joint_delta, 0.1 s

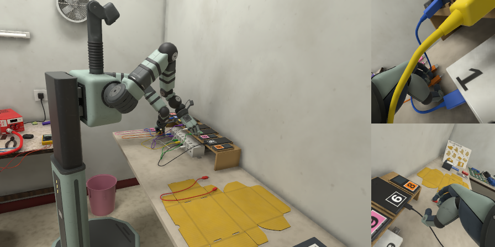R joints 135 1 22 123 62 -6 118, 449 -301 176, 45 -13 -88, -28 -96 0, 14, tips 14 21 91, 14 59 92, 5 37 62, -8 34 55. L joints 95 -20 26 66 66 -12 82, 538 111 1, 21 -2 -98, -15 -99 -1, 12, tips 14 -23 90, 14 -58 92, 5 -36 62, -8 -34 55. Torso joints 754. Base. Camera -411 -1117 647, 65 68 -33, 74 -67 8

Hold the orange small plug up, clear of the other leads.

R502500500498500497497501t500500500i500500500m500500500r500500499 L490505509490503506490497t500497500i500504500m500500500r500500500 T499 B500500500
